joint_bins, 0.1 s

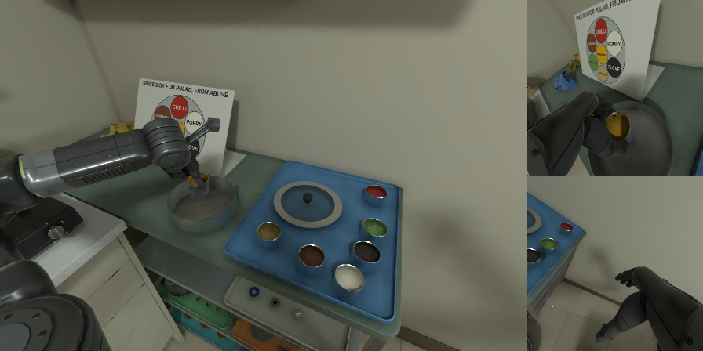R joints 106 58 -71 127 -101 96 -114, 404 -206 234, 0 0 -100, 100 0 0, 96, tips 15 -12 123, 21 106 124, 4 106 125, -13 107 122, -28 104 102. L joints 83 92 -78 122 53 -84 104, 400 495 103, 24 -10 -97, -37 -93 0, 34, tips 14 -12 125, 15 -77 125, 6 -45 63, -10 -42 56, -22 -41 51. Torso joints 293. Base. Camera 84 51 498, 65 46 -60, 56 -83 -2

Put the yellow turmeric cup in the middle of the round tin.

128 128 128 128 128 128 128 255 128 128 128 128 128 128 128 128 128 128 128 128 128 128 128 126 128 127 131 126 128 132 50 128 128 128 128 128 128 128 128 128 128 128 128 128 128 128 128 128 128 128
